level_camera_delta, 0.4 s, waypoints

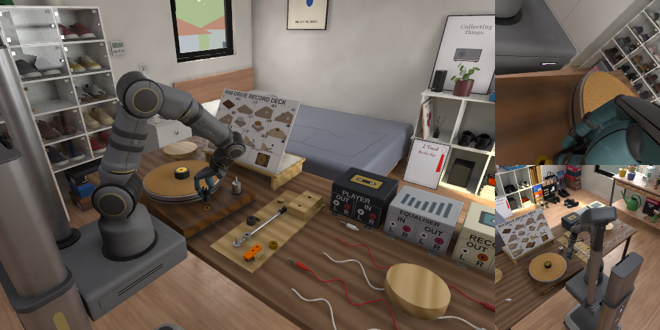R -152 528 850, 0 100 -1, -93 0 36, 6, tips 13 30 104, 19 47 105, 3 51 105. Base. Camera 1417, -1 44 90, 100 2 0

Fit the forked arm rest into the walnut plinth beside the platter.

R502501497504501503494t503518493i498488495m501492496 B500500500
